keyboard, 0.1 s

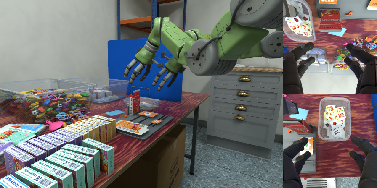R 106 125 858, -45 84 30, 54 -1 84, 93, tips 18 -55 147, 18 55 147, -18 55 147, -18 -55 147. L -32 86 810, -46 84 29, -53 0 -85, 69, tips 18 43 147, 18 -42 147, -18 -43 147, -18 43 147. Base. Camera 269, 0 20 98, 100 -1 0

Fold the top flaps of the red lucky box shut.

R> a7 f7 s15 i4 j6 L> d3 f6 s2 k3 l6
